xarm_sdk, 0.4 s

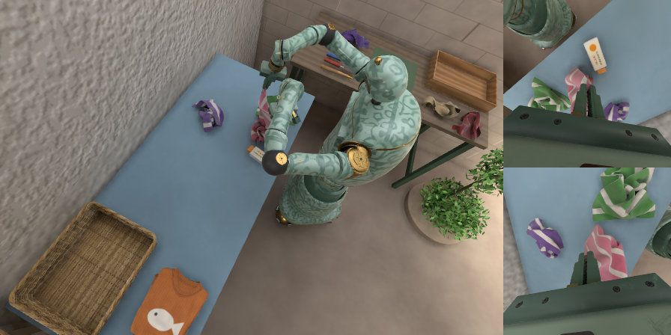R 539 -36 279, 16 5 -99, -92 -36 -17, 3. L 412 128 268, 5 2 -100, 77 64 5, 4. Base. Camera 344 805 1148, 8 -43 -90, -90 -41 12
right.set_servo_cartesian([538.6, -35.6, 279.4, -170.1, -0.7, -68.5])
right.set_gripper_position(21)
left.set_servo_cartesian([412.1, 128.2, 268.3, 177.3, 1.1, 129.9])
left.set_gripper_position(33)
base.move(0.0, 0.0, 0.0)

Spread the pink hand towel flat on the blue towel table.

right.set_servo_cartesian([528.9, -46.2, 318.0, -164.9, -1.0, -75.2])
right.set_gripper_position(0)
left.set_servo_cartesian([439.5, 135.9, 311.2, 169.7, 2.9, 117.9])
left.set_gripper_position(0)
